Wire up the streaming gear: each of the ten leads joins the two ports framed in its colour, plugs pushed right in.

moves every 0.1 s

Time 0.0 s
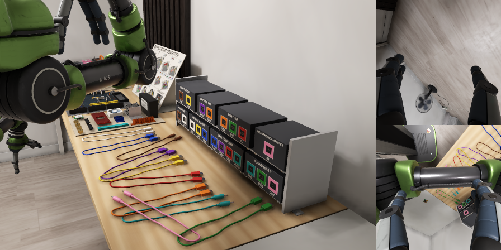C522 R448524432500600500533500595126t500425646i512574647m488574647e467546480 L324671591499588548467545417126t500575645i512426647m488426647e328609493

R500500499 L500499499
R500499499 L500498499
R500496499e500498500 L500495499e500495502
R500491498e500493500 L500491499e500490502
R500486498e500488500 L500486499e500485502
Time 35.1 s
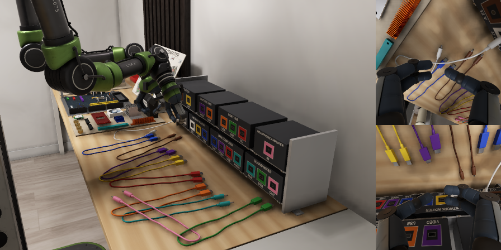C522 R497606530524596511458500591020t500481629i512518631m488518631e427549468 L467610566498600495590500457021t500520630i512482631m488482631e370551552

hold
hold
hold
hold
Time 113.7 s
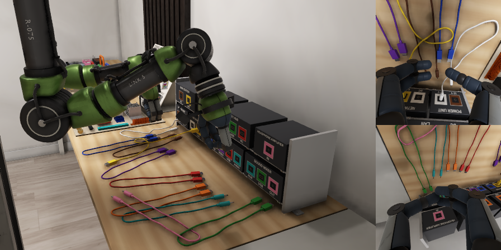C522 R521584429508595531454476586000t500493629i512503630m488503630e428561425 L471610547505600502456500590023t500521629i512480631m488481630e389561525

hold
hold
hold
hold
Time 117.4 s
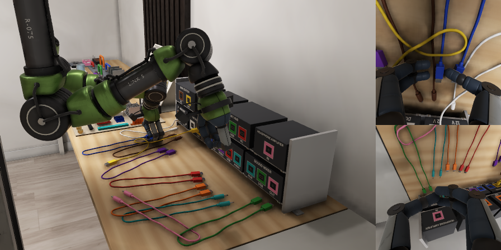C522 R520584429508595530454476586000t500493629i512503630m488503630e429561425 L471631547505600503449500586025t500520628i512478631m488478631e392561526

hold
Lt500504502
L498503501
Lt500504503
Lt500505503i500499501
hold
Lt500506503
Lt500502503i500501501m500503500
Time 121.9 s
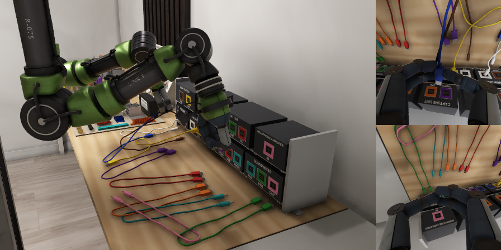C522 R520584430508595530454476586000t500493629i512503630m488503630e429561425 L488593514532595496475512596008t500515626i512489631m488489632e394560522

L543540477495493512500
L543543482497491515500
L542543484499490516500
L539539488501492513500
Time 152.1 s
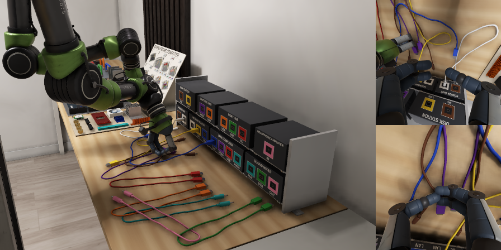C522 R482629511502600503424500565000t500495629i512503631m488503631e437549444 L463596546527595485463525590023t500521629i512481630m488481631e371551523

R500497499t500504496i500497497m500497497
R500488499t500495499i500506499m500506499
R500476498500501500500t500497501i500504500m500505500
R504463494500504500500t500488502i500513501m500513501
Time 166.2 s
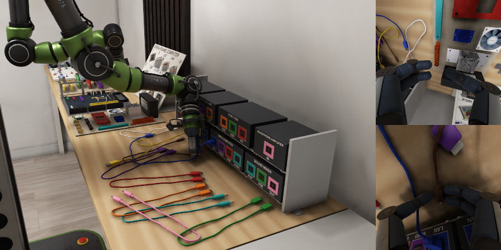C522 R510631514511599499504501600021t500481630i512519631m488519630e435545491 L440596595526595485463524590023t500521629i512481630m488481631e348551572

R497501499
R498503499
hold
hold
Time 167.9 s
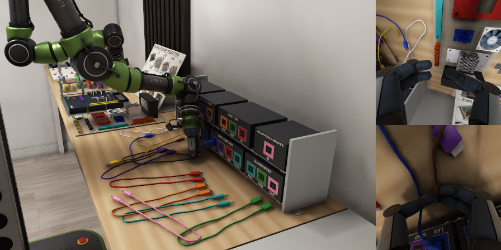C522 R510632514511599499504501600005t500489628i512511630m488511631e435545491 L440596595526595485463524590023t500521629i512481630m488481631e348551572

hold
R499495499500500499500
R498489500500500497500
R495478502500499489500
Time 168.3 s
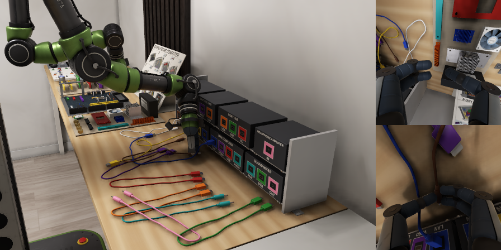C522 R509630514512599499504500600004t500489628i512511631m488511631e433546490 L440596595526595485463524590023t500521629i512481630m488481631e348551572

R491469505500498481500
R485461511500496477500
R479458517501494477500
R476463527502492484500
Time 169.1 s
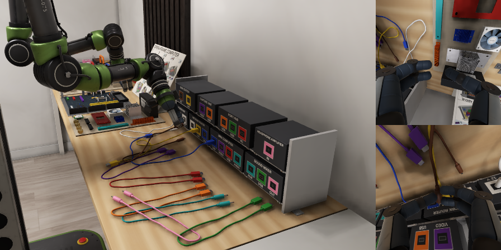C522 R497611531542591507489497599004t500489628i512511631m488511631e413551482 L440596595526595485463524590023t500521629i512481630m488481631e348551572

R474494548503488500500
R474495549503488500500
R475497549502488501500
R477498549501489505500
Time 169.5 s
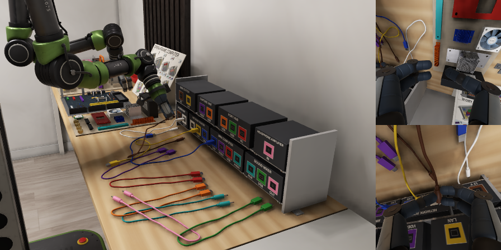C522 R488609550539590516473495596004t500489628i512511631m488511631e414550485 L440596595526595485463524590023t500521629i512481630m488481631e348551572

R480500550499489511500
R482503551498489515500
R486508550497489516500
R493515540496491517500
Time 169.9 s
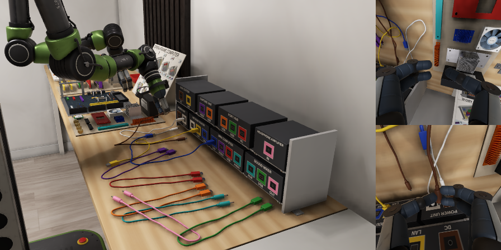C522 R482611566525595518464492593004t500489628i512511631m488511631e419547498 L440596595526595485463524590023t500521629i512481630m488481631e348551572

R501521528495493516500
R509521517496496511500
R513516510
R510509504500499502500
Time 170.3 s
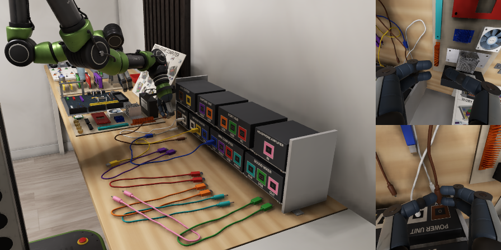C522 R484618574510599513459492591004t500489628i512511631m488511631e428541510 L440596595526595485463524590023t500521629i512481630m488481631e348551572

R505503501
hold
hold
hold
hold
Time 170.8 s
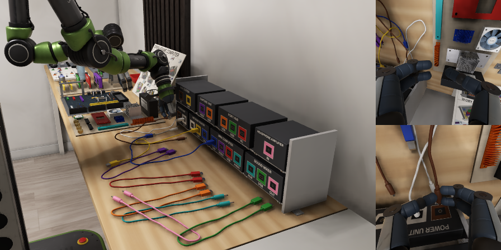C522 R485619574509599514459491591004t500489628i512511631m488511631e429541511 L440596595526595485463525590023t500521629i512481630m488481631e348551572

R503499500499500501500
R506498501499500502500
R508498503499501502500
R509498503499501502500
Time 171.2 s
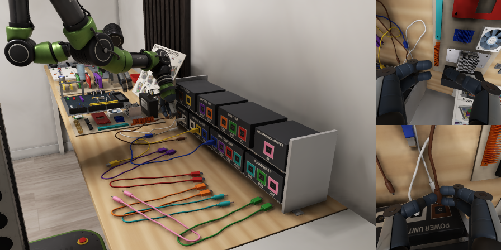C522 R486618575508599513459491591004t500489628i512511631m488511631e431539513 L440596595526595485463525590023t500521629i512481630m488481631e348551572

R508499503
R507499503
R506499502
R505499502
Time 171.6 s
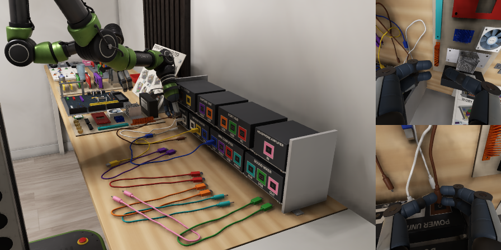C522 R489618576506599512460491591004t500489628i512511631m488511631e433537516 L440596595526595485463525590023t500521629i512481630m488481631e348551572

R505499502
R505499502
R506499502
R506499502
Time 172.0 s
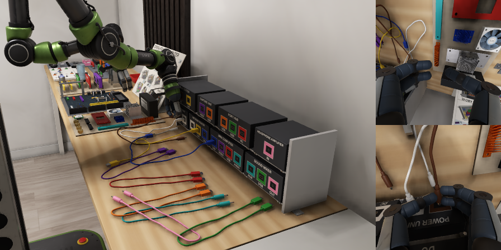C522 R491618577506599512460491591004t500490627i512511631m488511631e435535518 L440596595526595485463525590023t500521629i512481630m488481631e348551572

hold
hold
hold
R505498502t500511493i500489494m500489494
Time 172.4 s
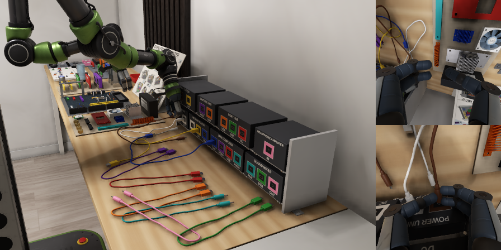C522 R491619577506599512459492591004t500490627i512511631m488511630e435535518 L440596595526595485463525590023t500521629i512481630m488481631e348551572

R507498502t500514490i500487492m500487492
R508497503t500515490i500486492m500486492
R510497504t500514491
R511497505
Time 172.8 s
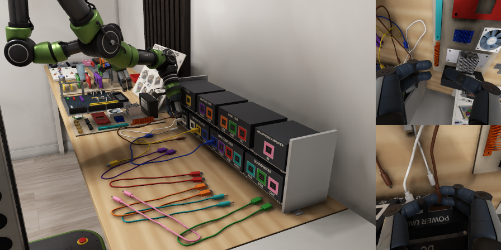C522 R491619577506599512459492591002t500491626i512511631m488511630e436534519 L440596595527595485463525590023t500521629i512481630m488481631e348551572

R513496505
hold
R513496505
hold
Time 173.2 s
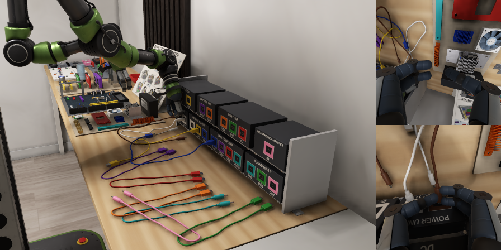C522 R491618577506599512458492590002t500491626i512511631m488511631e436534519 L439595595527595485463525590023t500521629i512481630m488481631e348551572

hold
R505498502
R498500499t500510494i500490494m500489494
R497500499t500504498i500496498m500496498
Rt500499500i500501500m500501500
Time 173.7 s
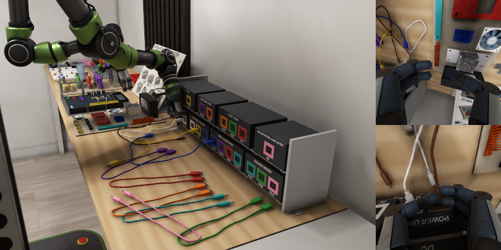C522 R491619577507599512459492591003t500491626i512511631m488511631e435535518 L440596595526595485463525590023t500521629i512481630m488481631e348551572

R498500499t500498500i500502500m500502500
Rt500497500i500503500m500504500
Rt500496500i500504500m500505500
Rt500493502i500505500m500506500
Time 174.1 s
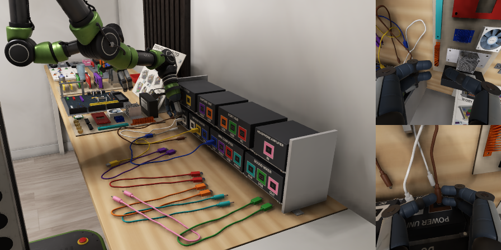C522 R491619577507599512459491591007t500489626i512513631m488513630e435536518 L440596595526595485463525590023t500521629i512481630m488481631e348551572

R500499499t500493503m500506500
Rt500496502
Rt500498501
Rt500499501
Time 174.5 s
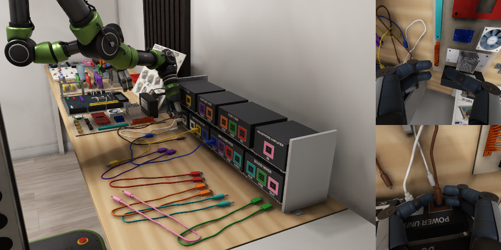C522 R491619577506599512460491591019t500482629i512517631m488519630e435536518 L440596595526595485463525590023t500521629i512481630m488481631e348551572

R497501498498499501500m500499500
R495503497496498502500
R495502498m500498500
hold
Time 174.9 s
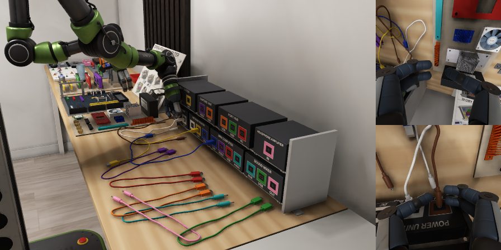C522 R490619577505599509458494591020t500481629i512517631m488518630e435535519 L440596595526595485463525590023t500521629i512481630m488481631e348551572

hold
hold
Rt500504500i500495500m500496500
Rt500505500m500495500
Rt500505500i500495500m500495500
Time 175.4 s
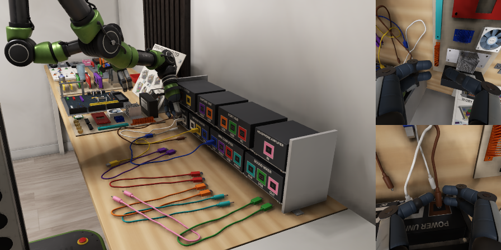C522 R490619577504600509458494591016t500483629i512516631m488516630e435534519 L440596595526595485463525590023t500521629i512481630m488481631e348551572

Rt500505500i500494499m500495500
Rt500505500i500494500m500495500
Rt500499500i500495500m500501500
Rt500505497i500497498m500496498
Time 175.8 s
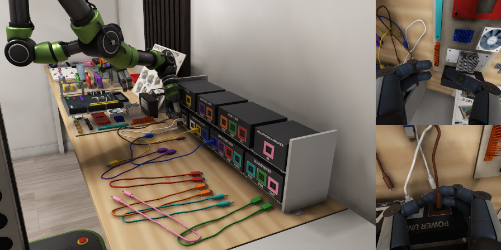C522 R490619577504600509458494591007t500487630i512510631m488512631e435535519 L440596595526595485463525590023t500521629i512481630m488481631e348550572

Rt500516488i500489492m500488492
Rt500524479i500483487m500481487
Rt500525477i500480485m500479486
Rt500522481i500481486m500480487
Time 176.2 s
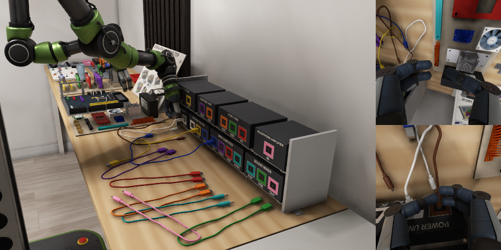C522 R489620576504600509458494591001t500492625i512509630m488511630e435535519 L440596595526595485463525590023t500521629i512481630m488481631e348551572

Rt500520483
hold
hold
R503499501499499500500
R506498503
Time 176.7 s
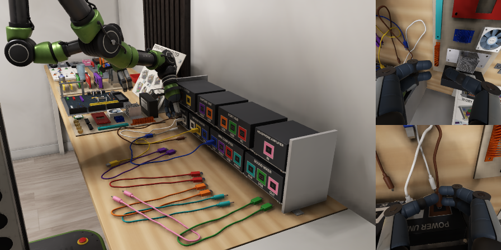C522 R490620576504600508458494590001t500492625i512509630m488511630e435534519 L440596595526595485463525590023t500521629i512481630m488481631e348551572

R510497504499499500500
R513496506
R515495507
R518495508
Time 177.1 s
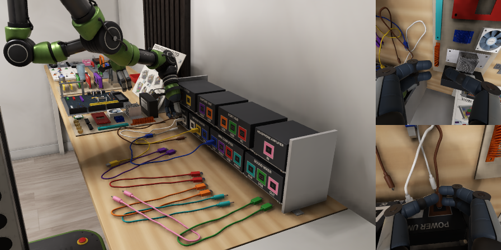C522 R490620576503600506457496590001t500492625i512509630m488511630e437532522 L439595595527595485463525590023t500521629i512481630m488481631e348551572

R519494509
R520494510
R521494510
hold
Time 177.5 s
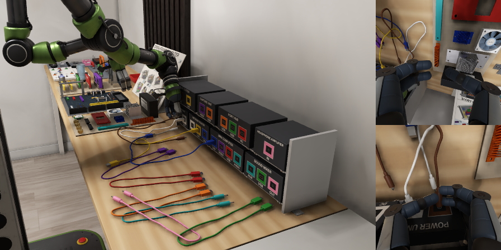C522 R490620577503600506457496590001t500492625i512509631m488511630e438531523 L439595595527595485463525590023t500521629i512481630m488481631e348551572

hold
hold
R509496505
R499499500t500520484
R497500499t500514490i500486490m500486491
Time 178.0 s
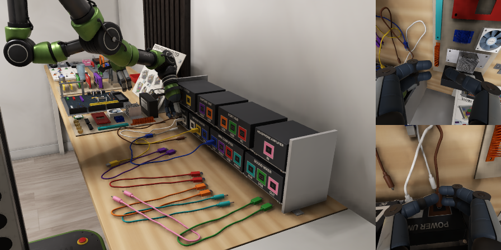C522 R490620577504600507457495590001t500492625i512509630m488511630e437533521 L439595595527595485463525590023t500521629i512481630m488481631e348551572

R497500499t500501499i500498497m500497498
Rt500491504i500507500m500506501
Rt500489505i500509501m500507501
Rt500489505i500509501m500507501
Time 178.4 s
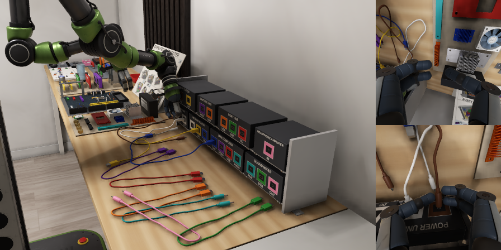C522 R489620577504600508457495590015t500484629i512515630m488516631e435534520 L440596595526595485463525590023t500521629i512481630m488481631e348551572

Ri500505500m500503500
Rt500499500i500501500
R500500499500500499500
R500501499503500495500
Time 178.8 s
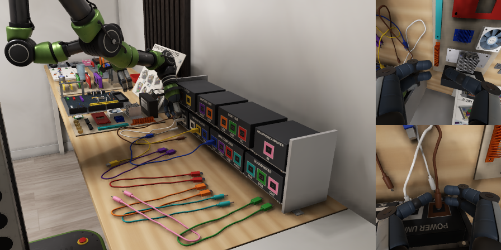C522 R489620577505600508457495590020t500481630i512518630m488518630e435534520 L440596595526595485463525590023t500521629i512481630m488481631e348551572

R500501499506501490500
R500502499507501487500
R500501499507500487500
R500501499505500491500
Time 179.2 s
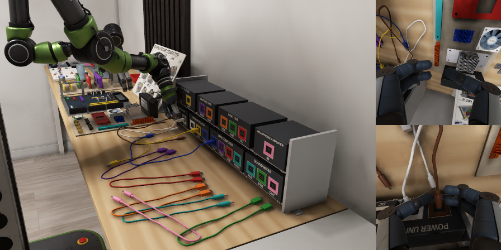C522 R490621577518597515457494590020t500481630i512518630m488518630e430539514 L440596595526595485463525590023t500521629i512481630m488481631e348551572

hold
Rt500501500
hold
R500500499500500500500
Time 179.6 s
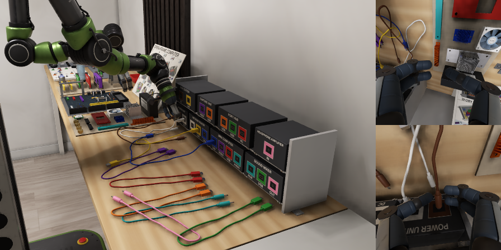C522 R490621577521596516457494590019t500482629i512518630m488518630e429540513 L440596595526595485463525590023t500521629i512481630m488481631e348551572

hold
R500499499497500500500
R500499499493501499500t500499500
R501498499489502498500
R501498500487503498500
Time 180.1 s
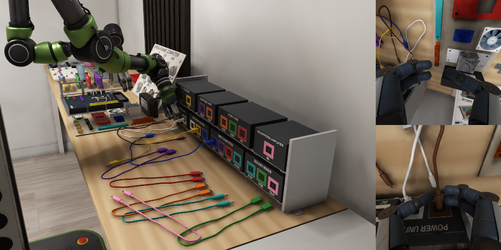C522 R490621577521597511457499590019t500482629i512518630m488518630e430537517 L440596595526595485463524590023t500521629i512481630m488481631e348551572

R500498500489502498500
hold
hold
hold
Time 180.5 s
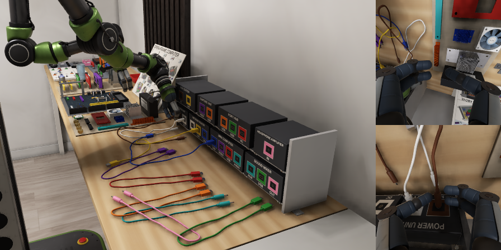C522 R491621577524597500459510591019t500481629i512518630m488518630e432533523 L440596595526595485463525590023t500521629i512481630m488481631e348551572

R500498498
hold
hold
Rt500504500i500496500m500496500
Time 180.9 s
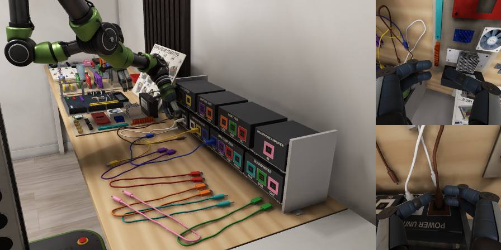C522 R491620577524597500459510591019t500481629i512518630m488518630e433533523 L440596595526595485463525590023t500521629i512481630m488481631e348551572

Rt500505500i500495500m500495500
Rt500505500m500495500
Rt500505500i500495500m500495500
Rt500505500i500495500m500495500
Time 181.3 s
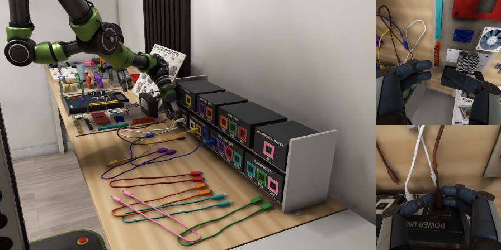C522 R491620577524597500459510591010t500486630i512513631m488513631e433533523 L440596595526595485463525590023t500521629i512481630m488481631e348551572

Rt500501500i500499500m500499500
Rt500508494i500494496m500494496
Rt500516487i500488492m500488492
Rt500521482i500483489m500483489
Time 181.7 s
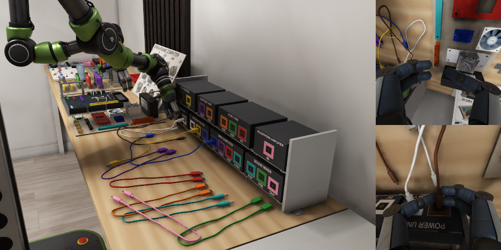C522 R491621577523597500459510591005t500490627i512511629m488512630e433533523 L440596595526595485463525590023t500521629i512481630m488481631e348551572

Rt500519484i500484490
Rm500483490
Rt500516489
Rt500511495i500490494m500481489
